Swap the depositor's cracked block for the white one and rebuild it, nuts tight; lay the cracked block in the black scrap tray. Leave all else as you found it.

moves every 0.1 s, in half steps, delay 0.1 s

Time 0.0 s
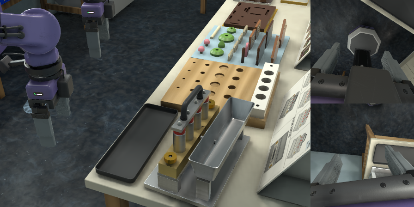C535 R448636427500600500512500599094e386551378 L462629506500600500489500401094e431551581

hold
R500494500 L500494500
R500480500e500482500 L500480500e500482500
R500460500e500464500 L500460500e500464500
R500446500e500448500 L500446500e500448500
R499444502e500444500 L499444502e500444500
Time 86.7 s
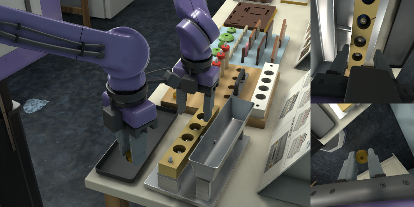C535 R489634401500600500565500424026e414547381 L523652457499600500411499546056e497543514

hold
hold
hold
hold
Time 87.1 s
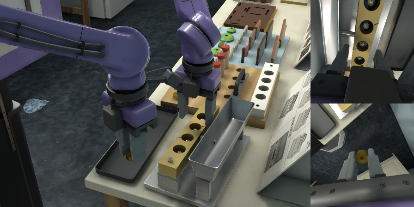C535 R489634402500600500565500424026e414547381 L523653456500600500411500546056e497543514

hold
L499500502
hold
L500500503
hold
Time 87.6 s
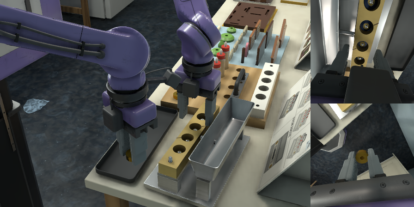C535 R489634402500600500565500424026e414547381 L523653456500600500411500546056e497543514

hold
hold
L498530499
L498556499501500498500
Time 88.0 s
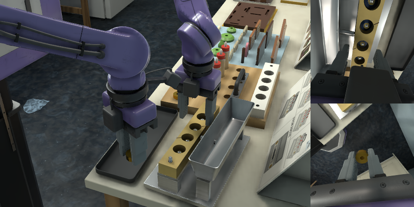C535 R489634402500600500565500424026e414547381 L523653456500600499411500546056e497543514

L497566500
L500548500
L500526500500500500500
hold
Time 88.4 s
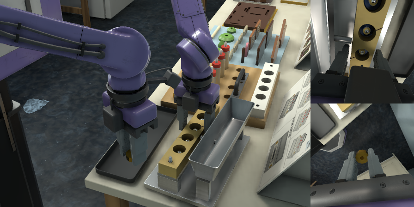C535 R489634402500600500565500424026e414547381 L523663456500600500411500546056e499548510

hold
L500500500
L500500500500500500460
L500500500500500500460
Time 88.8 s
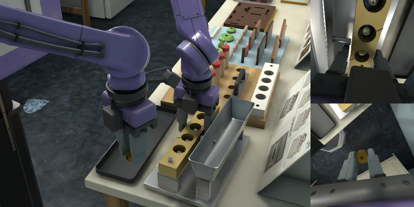C535 R489634402500600500565500424026e414547381 L523663456500600500411500546044e500549510

L500500500500500500460
L500500500500500500490
L500498500500500500490
L500486500500500500490
L500468500
L500434500
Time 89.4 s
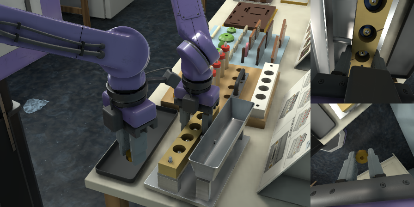C535 R489634402500600500565500424026e414547381 L523663456500600501411500546044e499548511

L497408500
L493400502
L485418506500498500500
L464456520500496500500
